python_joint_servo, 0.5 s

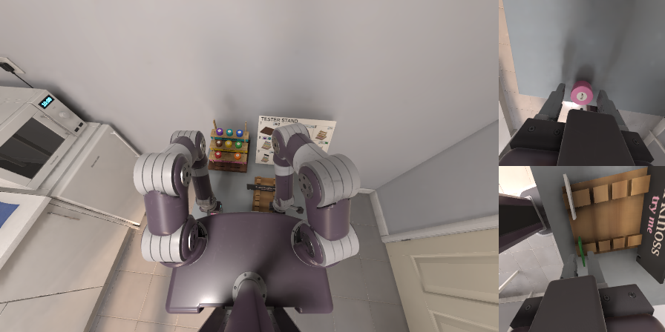R joints -17 39 59 106 0 -24 -67, 228 -136 69, 0 0 -100, 100 -10 0, 22. L joints -1 46 62 96 0 -23 -5, 240 187 29, 0 0 -100, -10 -100 0, 62. Torso joints 863. Base. Head 0 60. Camera 9 1 923, 50 0 -87, 0 -100 0
right.servo_j([-0.302, 0.675, 1.035, 1.849, -0.002, -0.420, -1.172])
right.gripper.move(0.022)
left.servo_j([-0.016, 0.807, 1.077, 1.667, 0.009, -0.410, -0.089])
left.gripper.move(0.062)
torso.move(0.863)
base.move(0.000, 0.000, 0.000)
head.move(0.001, 1.047)

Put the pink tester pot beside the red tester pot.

left.servo_j([-0.020, 0.819, 1.078, 1.657, 0.010, -0.411, -0.086])
left.gripper.move(0.036)
